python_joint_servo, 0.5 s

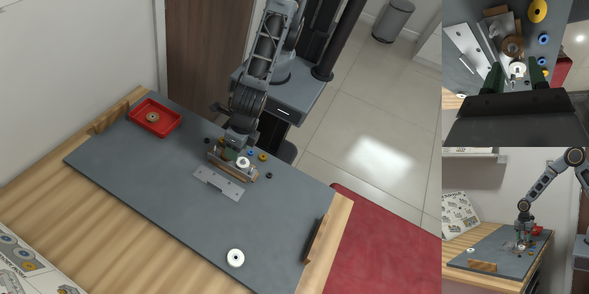R joints -12 25 117 0 37 -79, 454 81 78, 1 1 -100, -100 0 -1, 46. Torso joints 461. Camera 948 244 726, -57 -25 -78, -52 84 12
arm.servo_j([-0.201, 0.445, 2.044, 0.007, 0.645, -1.377])
arm.gripper.move(0.046)
torso.move(0.461)

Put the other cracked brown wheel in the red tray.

arm.servo_j([-0.146, 0.454, 2.058, 0.006, 0.623, -1.431])
